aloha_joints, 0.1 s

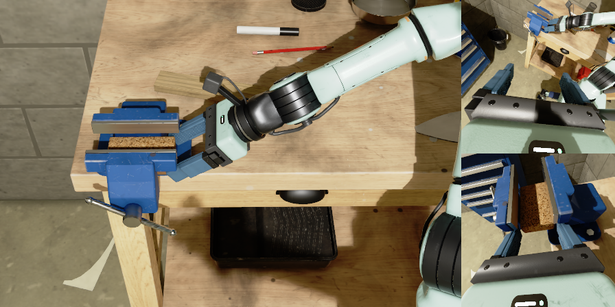R joints -55 -37 -72 129 70 -11 55, 351 -405 79, 83 1 -56, 1 -100 0, 72. L joints -40 -17 -19 105 20 64 119, 272 71 308, 20 -77 -61, -95 -30 7, 94. Torso joints 285. Camera 264 297 864, 0 -67 -75, -100 1 0
[-0.703, -0.295, -0.333, 1.829, 0.345, 1.115, 2.068, 1.00, -0.958, -0.643, -1.263, 2.249, 1.217, -0.187, 0.953, 0.76, 0.285]

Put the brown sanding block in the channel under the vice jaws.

[-0.703, -0.294, -0.334, 1.829, 0.346, 1.115, 2.068, 1.00, -0.956, -0.631, -1.269, 2.244, 1.225, -0.171, 0.946, 0.77, 0.285]
